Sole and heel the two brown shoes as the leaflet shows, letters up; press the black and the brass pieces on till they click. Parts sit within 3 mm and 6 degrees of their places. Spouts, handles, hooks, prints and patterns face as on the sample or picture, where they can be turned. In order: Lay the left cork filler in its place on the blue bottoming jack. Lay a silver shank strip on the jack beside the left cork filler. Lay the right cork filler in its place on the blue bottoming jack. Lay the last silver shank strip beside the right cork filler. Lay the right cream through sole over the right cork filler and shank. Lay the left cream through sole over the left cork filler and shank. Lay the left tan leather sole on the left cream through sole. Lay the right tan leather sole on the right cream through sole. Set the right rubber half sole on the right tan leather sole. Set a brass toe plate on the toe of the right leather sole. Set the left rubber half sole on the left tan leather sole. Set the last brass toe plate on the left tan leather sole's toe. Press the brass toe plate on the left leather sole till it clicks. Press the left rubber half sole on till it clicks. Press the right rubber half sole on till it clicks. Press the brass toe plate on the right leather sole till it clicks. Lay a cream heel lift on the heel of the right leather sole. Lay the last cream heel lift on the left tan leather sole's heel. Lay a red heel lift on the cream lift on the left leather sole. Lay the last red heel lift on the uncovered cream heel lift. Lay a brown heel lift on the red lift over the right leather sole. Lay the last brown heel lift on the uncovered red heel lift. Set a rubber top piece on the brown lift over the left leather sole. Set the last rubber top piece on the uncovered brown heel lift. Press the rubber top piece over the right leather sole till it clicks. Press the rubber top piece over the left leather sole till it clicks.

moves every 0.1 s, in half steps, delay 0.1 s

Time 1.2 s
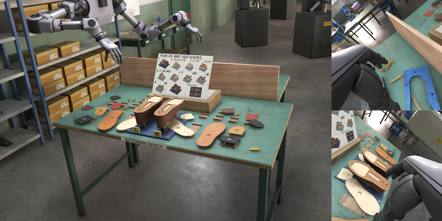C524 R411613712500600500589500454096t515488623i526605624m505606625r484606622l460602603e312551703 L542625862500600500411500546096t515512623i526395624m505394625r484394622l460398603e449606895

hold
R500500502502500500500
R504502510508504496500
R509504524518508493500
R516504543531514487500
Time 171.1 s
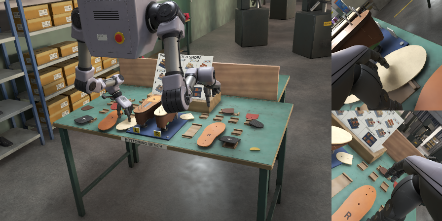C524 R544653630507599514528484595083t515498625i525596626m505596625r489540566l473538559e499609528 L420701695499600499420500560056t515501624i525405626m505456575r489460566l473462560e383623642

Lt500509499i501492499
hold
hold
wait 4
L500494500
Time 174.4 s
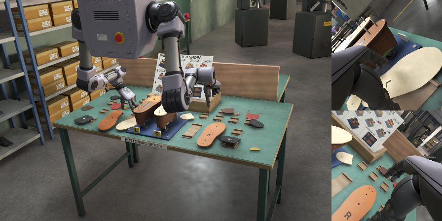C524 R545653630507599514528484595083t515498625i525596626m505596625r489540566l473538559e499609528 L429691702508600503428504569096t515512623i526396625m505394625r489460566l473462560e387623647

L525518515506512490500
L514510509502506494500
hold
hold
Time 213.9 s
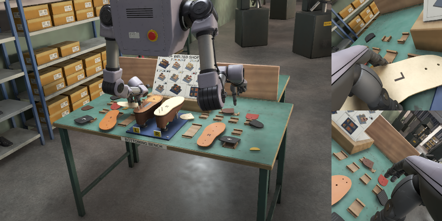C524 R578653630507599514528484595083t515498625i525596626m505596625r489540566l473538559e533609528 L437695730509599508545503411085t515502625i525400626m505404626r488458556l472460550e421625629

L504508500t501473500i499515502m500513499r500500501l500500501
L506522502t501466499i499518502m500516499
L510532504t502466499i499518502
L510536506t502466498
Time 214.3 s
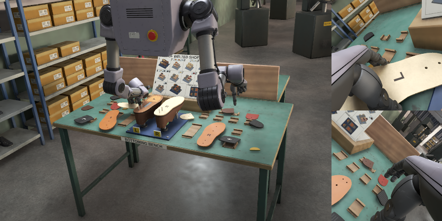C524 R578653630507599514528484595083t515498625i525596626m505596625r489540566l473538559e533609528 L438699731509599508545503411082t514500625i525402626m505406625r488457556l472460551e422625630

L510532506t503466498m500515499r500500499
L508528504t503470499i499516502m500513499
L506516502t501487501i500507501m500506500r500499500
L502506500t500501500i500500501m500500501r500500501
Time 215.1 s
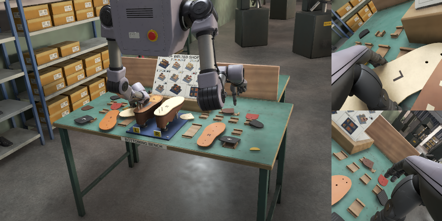C524 R578653630507599514528484595083t515498625i525596626m505596625r489540566l473538559e533609528 L440705732509599508545503411088t513505625i525399626m505404625r488457557l472460551e426625634

Lt501503499i500497499m500494500r500501501l500501501
Lt501506499i500496499m500489500r500502505l500501504
Lt502507498i500497499m500489499r500501505l500501504
Lt501504499m500494499r500501506l500501505
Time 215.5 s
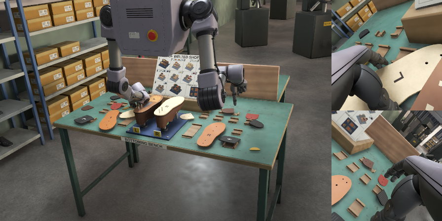C524 R578653630507599514528484595083t515498625i525596626m505596625r489540566l473538559e533609528 L440705732509599508545503411096t514508624i526396625m505395625r488459559l473461554e426625634

Lm500501500r500501505l500501504
Ll500501504
hold
Lr500500501
hold
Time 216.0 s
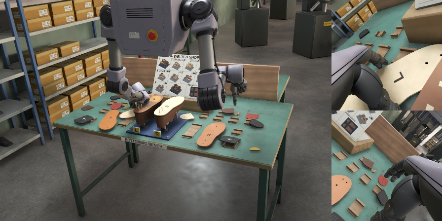C524 R578653630507599514528484595083t515498625i525596626m505596625r489540566l473538559e533609528 L440705732509599508545503411096t515511623i526396625m505394625r489460566l473462560e426625634

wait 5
L496490498
L492476498
L488460495
L486450491
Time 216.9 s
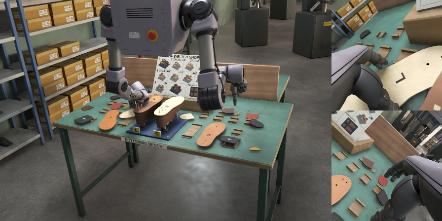C524 R578653630507599514528484595083t515498625i525596626m505596625r489540566l473538559e533609528 L439703731509599508545503411096t515511623i526396625m505394625r489460566l473462560e425625633

L486452491
L488460493
L494476498
L498490498
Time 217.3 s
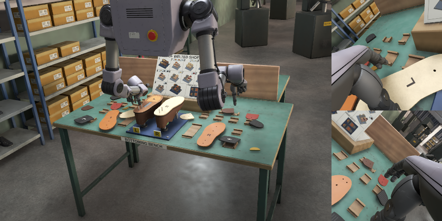C524 R578653630507599514528484595083t515498625i525596626m505596625r489540566l473538559e533609528 L436693730509599508545503411096t515511623i526396625m505394625r489460566l473462560e420625628

hold
hold
L504512504
L510522506500498498500
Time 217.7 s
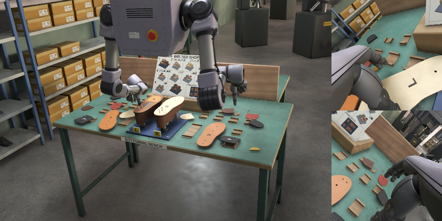C524 R578653630507599514528484595083t515498625i525596626m505596625r489540566l473538559e533609528 L436692730509599508545503411096t515511623i526396625m505394625r489460566l473462560e420625628

L518532509500496498500
L520542509500496500500
L518544509500496500500
L512540507
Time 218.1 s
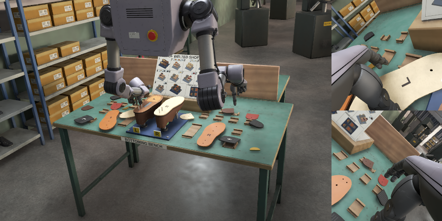C524 R578653630507599514528484595083t515498625i525596626m505596625r489540566l473538559e532609528 L439699731510599508547502412096t515511623i526396625m505394625r489460566l473462560e424625631

L506532504
L502524502
L500512500
hold
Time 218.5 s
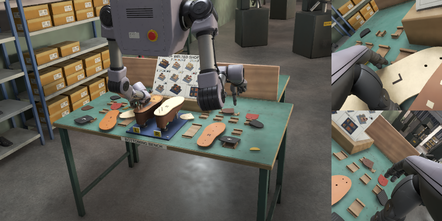C524 R578653630507599514528484595083t515498625i525596626m505596625r489540566l473538559e533609528 L441706732510599508548502412096t515511623i526396625m505394625r489460566l473462560e428625635

hold
Lt500494501i500502500m500502500
Lt500491501i499505501m500505500
Lt500492501i500504500m500505500
Lt500494500i500500499m500505500
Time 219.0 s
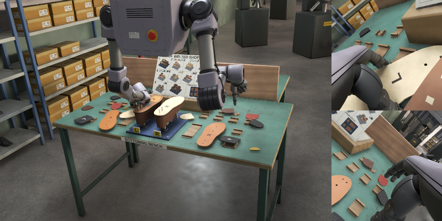C524 R578653630507599514528484595083t515498625i525596626m505596625r489540566l473538559e533609528 L440706732510599508548502412093t515506624i525400626m505396625r489460566l473462560e428625635

Lt500500501i501494498m500505500
Lm500505500
Lt500494501i500496499m500501500
Lt500486501i501500500m500503500r500500498l500500498
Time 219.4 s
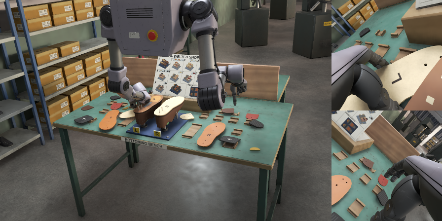C524 R578653630507599514528484595083t515498625i525596626m505596625r489540566l473538559e533609528 L440706732510599508548502412089t515505625i525400626m505402625r489460566l473462560e428625635

Lt501480501i500504501m500506501r500500497
Lt500483500i500505501m500510500l500500497
Li500505501m500512500r500500497
L500496500i500505501r500500497l500500498
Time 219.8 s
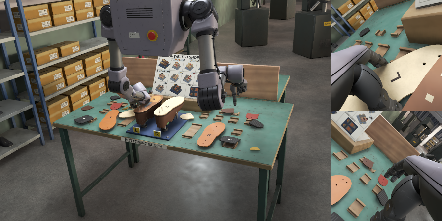C524 R578653630507599514528484595083t515498625i525596626m505596625r489540566l473538559e533609528 L441706732510599508548502412084t515499625i525400626m505400625r489460563l473462557e428625635

L498492500t501486501l500500498
L496490500m500511501r500500497l500500498
L496486498
L496480496m500510501r500499497l500499498
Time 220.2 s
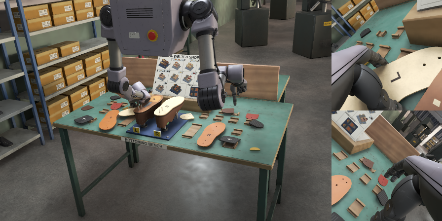C524 R578653630507599514528484595083t515498625i525596626m505596625r489540566l473538559e533609528 L440704732510599508548502412084t515500625i525401626m505401625r489460560l473462555e427625635

L494472496
L492470498
L492472496m500508500r500499499l500499498
L494478496
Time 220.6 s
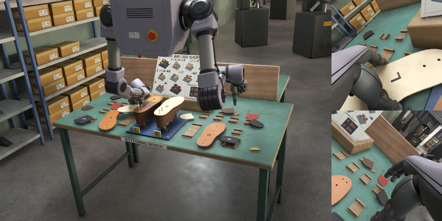C524 R578653630507599514528484595083t515498625i525596626m505596625r489540566l473538559e533609528 L439699731510599508548502412083t515499625i525401626m505402625r488459557l473461553e425625632

L494482498
L496488500r500499499l500499499
hold
hold
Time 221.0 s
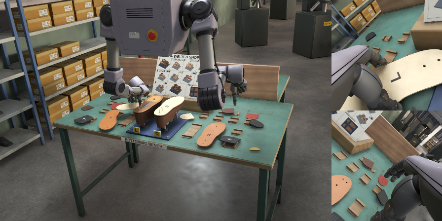C524 R578653630507599514528484595083t515498625i525596626m505596625r489540566l473538559e533609528 L438695731510599508548502412083t515499625i525401626m505402625r488458556l472460551e423625630

hold
L500482500
L502462500500502500500
L504442496500508500500
L504424490500518500500
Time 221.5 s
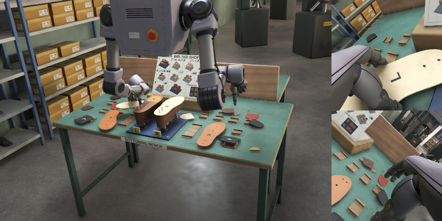C524 R578653630507599514528484595083t515498625i525596626m505596625r489540566l473538559e533609528 L438692731510599508548502412083t515499625i525401626m505402625r488457556l472460551e422625629

L509408482500532498500
L511404476500544498500
L515414473500554498500
L517432469498560496500t501485500i500508502m500508500
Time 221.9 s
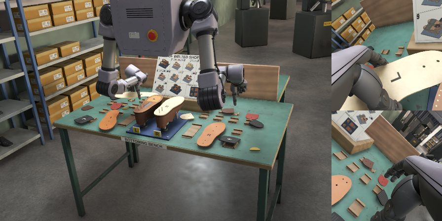C524 R578653630507599514528484595083t515498625i525596626m505596625r489540566l473538559e533609528 L440673727512599506528503404082t515499625i525400626m505403625r488457556l472460551e413623623

L517460467496562496500t500488500i499513503
L517476467498562496500t500487499i500508501m500506500
L515486469498562496500t500490498i500506499m500507499
L515492471498558496500t499504499i501490497m500501500r500503510l501503509
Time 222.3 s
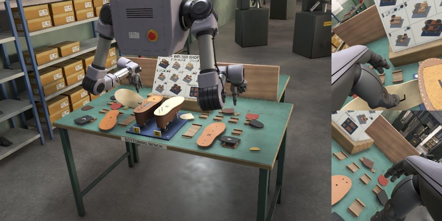C524 R578653630507599514528484595083t515498625i525596626m505596625r489540566l473538559e533609527 L444662720515599499482502402059t516484625i524409628m505411625r488457556l472460551e397618622

L511496482498538496500t499504500i501493498m500503500
L504498496498512498500t499501501i500497499m500504501
Lt500497500i500504500m500505500
L498502500i500504500m500505500
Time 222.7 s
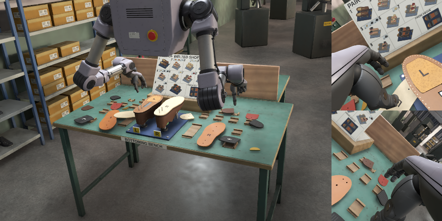C524 R578653630507599514528484595083t515498625i525596626m505596625r489540566l473538559e533609528 L446661716515599494456501410060t515485624i525404626m505416625r489460565l473463559e388613625

L498502500t500497500i500504500m500505500
L500500500500500500500t500510500i499508500m500496500
Lt500513500i500504500m500491500
Lt500515500i500499500m500489500
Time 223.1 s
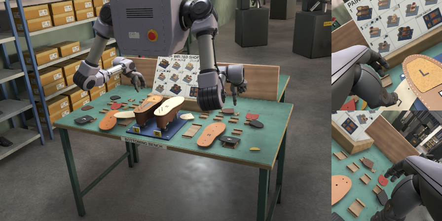C524 R578653630507599514528484595083t515498625i525596626m505596625r489540566l473538559e533609528 L446661716515599494456501410052t515482625i524410626m505421625r489460566l473463560e388613625

hold
hold
hold
hold
hold
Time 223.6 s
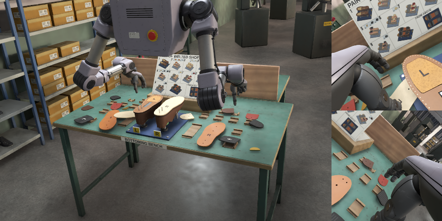C524 R578653630507599514528484595083t515498625i525596626m505596625r489540566l473538559e533609528 L446661716515599494456501410072t515497625i524409626m505410625r489460566l473463560e388613625

hold
hold
L502500500
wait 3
L494514502500494500500t500502500i500498500m500497500
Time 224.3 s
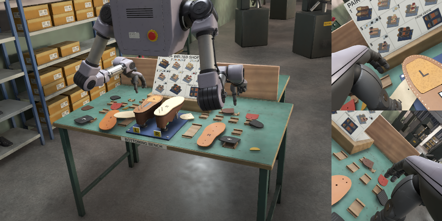C524 R578653630507599514528484595083t515498625i525596626m505596625r489540566l473538559e533609528 L446661716515599494456501410072t515497625i524409626m505410625r489460566l473463560e389613625

L486530503502484502500t500506500i501494500m500494500
L478546505502476502500t500509500i501491500m500491500
L472558507502470502500t500510499m500489500
L464572510502464504500t500508499i501493499
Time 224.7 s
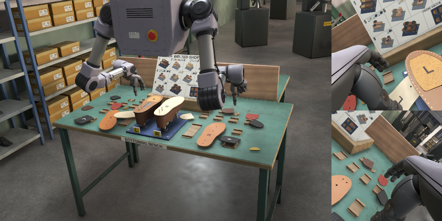C524 R578653630507599514528484595083t515498625i525596626m505596625r489540566l473538559e533609528 L443667716515599496465502406084t515503625i525403626m505404626r489460566l473463560e392615623

L461580512502460504500
L464578510504460504500
L468566509504466504500i500499500
L476552509502472504500
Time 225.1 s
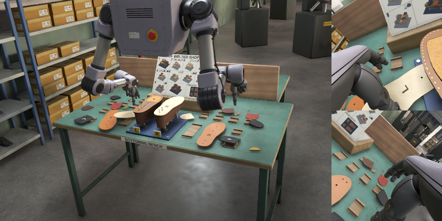C524 R578653630507599514528484595083t515498625i525596626m505596625r489540566l473538559e533609528 L435683719513599501492502400096t515511623i526397625m505396626r489460566l473463560e400618619

L484536507502480504500
L490520504
hold
L500500500500498500500
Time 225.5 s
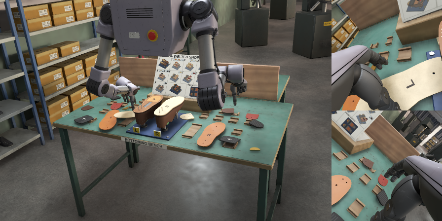C524 R578653630507599514528484595083t515498625i525596626m505596625r489540566l473538559e533609528 L431692720511599504507503400096t515511623i526396625m505396626r489460566l473463560e405620620

hold
L500498500500500500500
hold
L500502500
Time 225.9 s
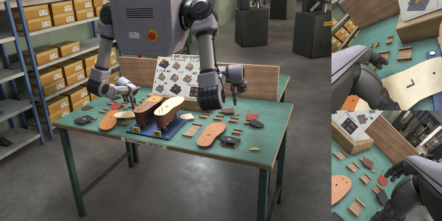C524 R578653630507599514528484595083t515498625i525596626m505596625r489540566l473538559e533609528 L431692720511599504508503400096t515511623i526396625m505396626r489460566l473463560e405620620

L506512500498500500500
L512520503
L514532503498500500500
L516540503496500500500
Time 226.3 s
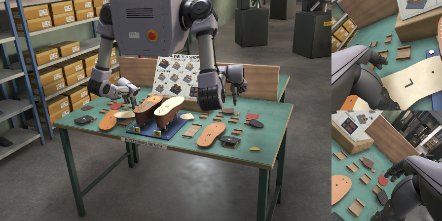C524 R578653630507599514528484595083t515498625i525596626m505596625r489540566l473538559e533609528 L432694720511599503508502400096t515511623i526396625m505396626r489460566l473463560e407621620

L514542503
L512538503
L504530500
L502520500
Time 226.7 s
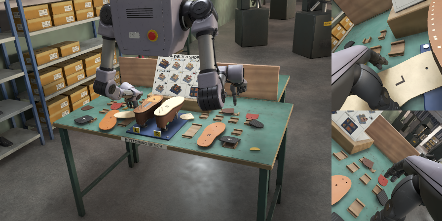C524 R578653630507599514528484595083t515498625i525596626m505596625r489540566l473538559e533609528 L435702721511599501508500400096t515511623i526396625m505396626r489460566l473463560e413623623

L500512500
hold
hold
Lt500496501i500502501m500501500
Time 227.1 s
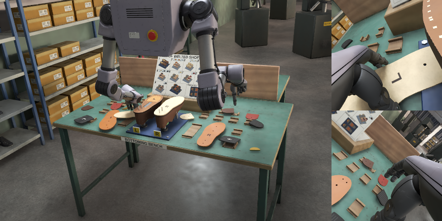C524 R578653630507599514528484595083t515498625i525596626m505596625r489540566l473538559e533609528 L436705721511599501508500400096t515511623i526396625m505396626r489460566l473463560e414623624

Lt500493501i499505501m500504500
Li500505501
Lt500495500i500502500m500504500
Lt500501500i501494498m500504500
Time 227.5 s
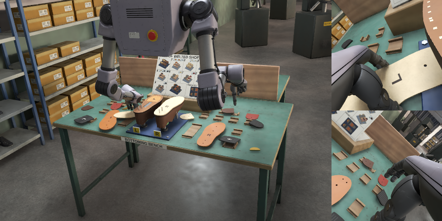C524 R578653630507599514528484595083t515498625i525596626m505596625r489540566l473538559e533609528 L436705721511599501508500400088t515505624i525403627m505400626r489460566l473463560e414623624

Lm500504500
Lt500497500m500499500
Lt501489501i500498499m500501500r500499499l500500499
Lt501483501i500502500m500505500r500500497l500500497
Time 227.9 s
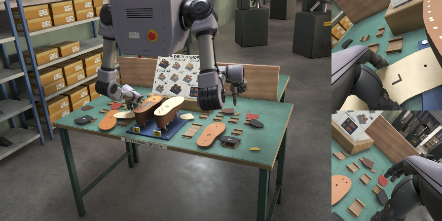C524 R578653630507599514528484595083t515498625i525596626m505596625r489540566l473538559e533609528 L435705721511599501508500400089t515505624i525401626m505401625r489460566l473463560e414623624

Lt500483502i500503501m500510500
L500498500i500503501r500500497
L500494500504500504500t500485501i500504501m500511500r500500497l500500498
L500488500510500508500l500500498
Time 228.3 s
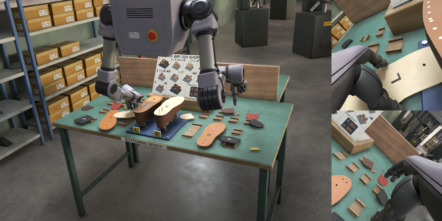C524 R578653630507599514528484595083t515498625i525596626m505596625r489540566l473538559e533609528 L435705721511599502508501400085t515501625i525402627m505400625r489460562l473463557e414623624

L496486504514500509500r500500497l500500498
L488488509512500507500l500500498
L477490519r500499497l500499498
L471492527
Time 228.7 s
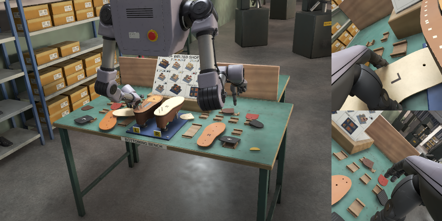C524 R578653630507599514528484595083t515498625i525596626m505596625r489540566l473538559e533609528 L434703722505599510508509401085t515501625i525402627m505401625r489460559l473463554e414623622

L467494533
L465494532r500499499l500499498
L469486527
L479474519
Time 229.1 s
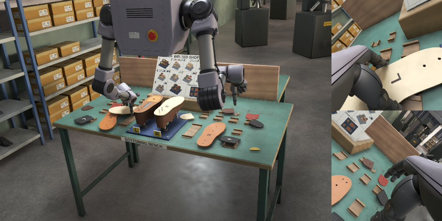C524 R578653630507599514528484595083t515498625i525596626m505596625r489540566l473538559e533609528 L426701729505599510508509401085t515501625i525402627m505401625r488459557l473461552e409622628

L492470510r500499499l500499499
L498472502
L500484498
hold
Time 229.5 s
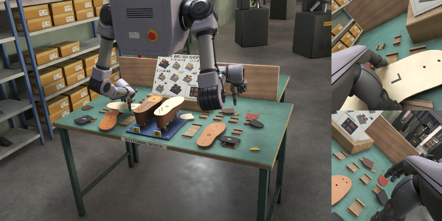C524 R578653630507599514528484595083t515498625i525596626m505596625r489540566l473538559e533609528 L425695731505599510508509401084t515501625i525402627m505401625r488458556l472460551e405621628

hold
L500484502
L500468500
L500454498500502500500
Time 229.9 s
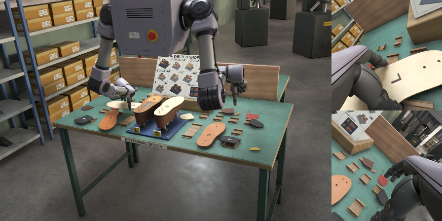C524 R578653630507599514528484595083t515498625i525596626m505596625r489540566l473538559e533609528 L425693731505599510508509401084t515501625i525402627m505401625r488458556l472460551e404621628

L502444498500506500500
L504430496500508500500
L506420494500512500500
L511416488498518498500
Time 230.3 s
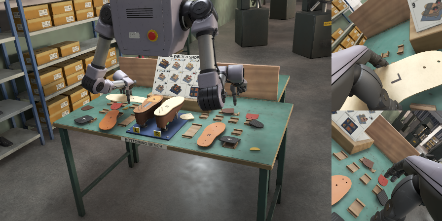C524 R578653630507599514528484595083t515498625i525596626m505596625r489540566l473538559e533609528 L425679730506599510503510401084t515501625i525402627m505401625r488458556l472460551e398618626

L513416485498524498500
L517424481498532498500
L521442477496538498500
L525460473496544496500
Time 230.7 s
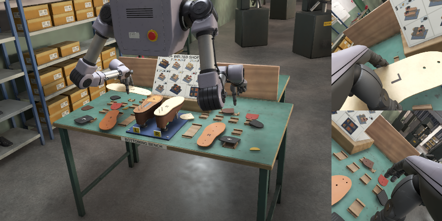C524 R578653630507599514528484595083t515498625i525596626m505596625r489540566l473538559e533609527 L429663726508599507483509402084t515501625i525402627m505402625r488458556l472460551e384610626

L525476471496546496500
L525488473496544496500
L525492473496544496500
L525494473494544498500
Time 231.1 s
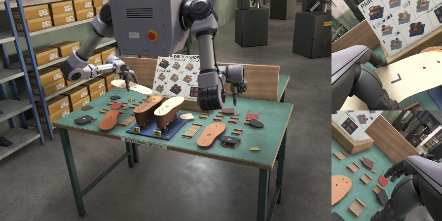C524 R578653630507599514528484595083t515498625i525596626m505596625r489540566l473538559e533609528 L434658720512599501452507412084t515501625i525402627m505402625r488458556l472460551e373601630

L523494475494544498500
L525494475496544498500
L525494475496544498500
L525496473494544498500
